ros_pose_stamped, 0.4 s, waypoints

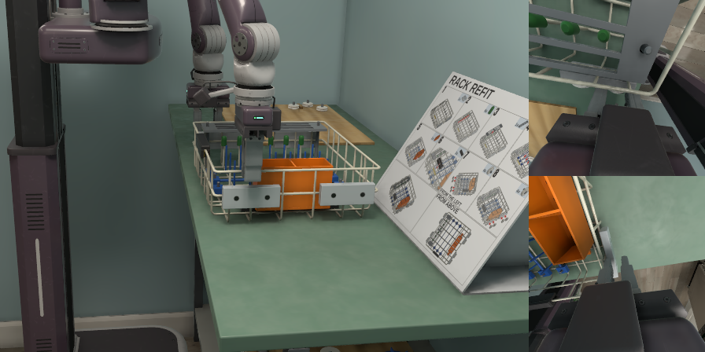R 286 -569 105, 0 -2 -100, 2 -100 2, 18. L 253 -146 60, 0 1 -100, -100 -2 0, 34. Base. Camera 93 -1662 459, 19 93 -31, 98 -18 4
right_pose: {position: {x: 0.2865, y: -0.5693, z: 0.1045}, orientation: {x: 1.000, y: 0.009, z: 0.000, w: 0.012}}
right_gripper: {position: 0.0177}
left_pose: {position: {x: 0.2529, y: -0.1461, z: 0.0598}, orientation: {x: -0.716, y: 0.698, z: 0.001, w: 0.004}}
left_gripper: {position: 0.0344}
base: {forward: 0.0000, left: 0.0000, turn_left: 0.000}

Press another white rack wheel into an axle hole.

right_pose: {position: {x: 0.2844, y: -0.5718, z: 0.1030}, orientation: {x: 1.000, y: 0.007, z: -0.002, w: 0.003}}
right_gripper: {position: 0.0202}
left_pose: {position: {x: 0.2527, y: -0.1421, z: 0.0589}, orientation: {x: -0.715, y: 0.699, z: -0.002, w: 0.002}}
left_gripper: {position: 0.0244}
base: {forward: -0.0001, left: -0.0005, turn_left: 0.000}
